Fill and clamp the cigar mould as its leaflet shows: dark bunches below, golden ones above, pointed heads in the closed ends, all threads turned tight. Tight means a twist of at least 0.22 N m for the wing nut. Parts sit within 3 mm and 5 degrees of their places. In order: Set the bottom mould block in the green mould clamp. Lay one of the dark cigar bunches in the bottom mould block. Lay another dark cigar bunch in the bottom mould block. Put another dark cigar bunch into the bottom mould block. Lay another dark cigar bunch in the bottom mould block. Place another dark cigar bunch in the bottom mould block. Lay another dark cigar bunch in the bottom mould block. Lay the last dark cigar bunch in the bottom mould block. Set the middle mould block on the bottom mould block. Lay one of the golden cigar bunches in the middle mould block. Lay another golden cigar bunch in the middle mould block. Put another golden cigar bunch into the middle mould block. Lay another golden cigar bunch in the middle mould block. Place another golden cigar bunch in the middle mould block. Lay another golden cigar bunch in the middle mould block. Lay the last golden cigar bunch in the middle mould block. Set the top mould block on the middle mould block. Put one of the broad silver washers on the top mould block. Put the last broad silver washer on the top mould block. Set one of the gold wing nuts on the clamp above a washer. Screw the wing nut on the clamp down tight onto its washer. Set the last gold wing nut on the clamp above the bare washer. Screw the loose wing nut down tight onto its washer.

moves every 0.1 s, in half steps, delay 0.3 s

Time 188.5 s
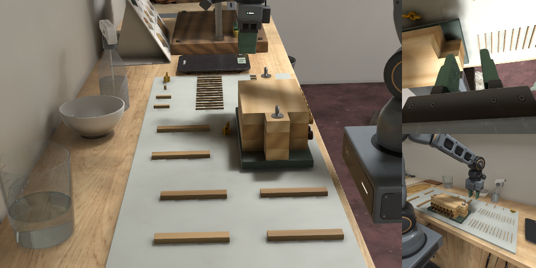C524 R520599598493600499501501600037e594521556

R420526595501498515500
R422538594501500515500
R425550590501500515500
R428558587501500515500
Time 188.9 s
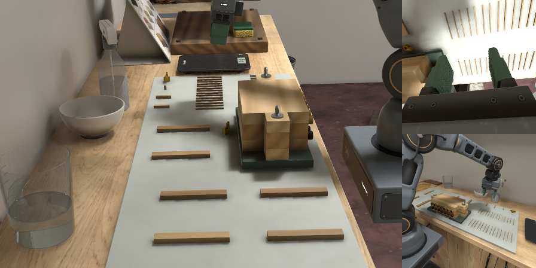C524 R503599618483599499500501600056e580527568

R429564586501500515500
R431568585501500515500
R434566581501500515500
R435564576502500513500
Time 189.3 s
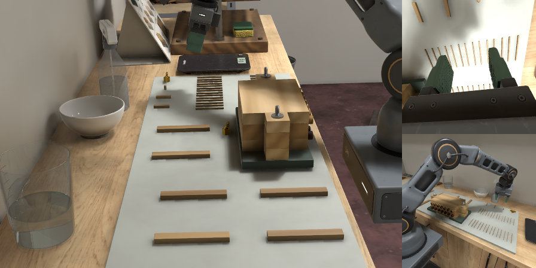C524 R488610636474596499500501600056e567539582

R443556568501500511500
R453546553501500511500
R471534535
R486526516
